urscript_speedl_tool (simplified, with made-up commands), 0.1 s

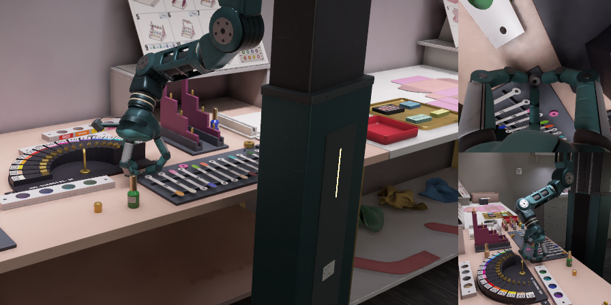R -189 552 1394, 0 100 1, 37 -1 93, 27, tips 0 -21 136, 19 11 136, -19 11 136. Base. Camera 564, 1 33 94, 100 -4 0

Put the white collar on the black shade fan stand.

speedl(in_tool([0.000, 0.000, 0.000, 0.00, 0.00, 0.00]), a=5)
rq_move(214)
set_thumb([0.000, 0.031, -0.001])
set_index([-0.025, -0.007, -0.001])
set_middle([0.025, -0.007, -0.002])
set_base([0.000, 0.000, 0.00])
